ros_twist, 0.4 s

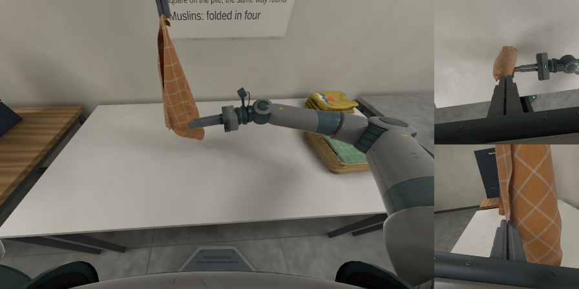R 557 94 208, -6 98 -17, 96 1 -28, 2. L 616 128 516, 0 0 -100, 5 -100 0, 1. Base. Head 0 49. Camera 134 0 576, 66 0 -75, 0 -100 0

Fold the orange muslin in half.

right_twist: {linear: {x: -0.037, y: -0.074, z: 0.056}, angular: {x: -0.28, y: -0.22, z: 0.07}}
right_gripper: {position: 0.003}
left_twist: {linear: {x: 0.000, y: 0.000, z: 0.000}, angular: {x: 0.00, y: 0.00, z: 0.00}}
left_gripper: {position: 0.000}
cmd_vel: {linear: {x: 0.000, y: 0.000}, angular: {z: 0.000}}
head: {pan: 0.00, tilt: 0.00}
